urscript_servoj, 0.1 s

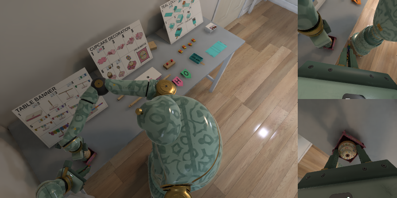R joints 111 12 -109 81 -105 89 -148, 552 -34 59, -1 0 -100, 14 -99 0, 55. L joints 97 34 -73 90 154 -108 -33, 493 79 186, -35 -50 -79, -81 58 0, 6. Torso joints 215. Base. Camera 217 258 1096, -4 -51 -86, -100 7 0
servoj([1.9372, 0.2033, -1.8985, 1.4070, -1.8387, 1.5450, -2.5823]) # right
rq_move(128) # right
servoj([1.6916, 0.5989, -1.2691, 1.5751, 2.6919, -1.8898, -0.5682]) # left
rq_move(241) # left
set_torso([0.215])
set_base([0.000, 0.000, 0.0000])

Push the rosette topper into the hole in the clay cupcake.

servoj([1.9398, 0.2057, -1.8979, 1.4143, -1.8388, 1.5459, -2.5784]) # right
rq_move(146) # right
rq_move(247) # left
set_base([0.000, 0.000, 0.0007])
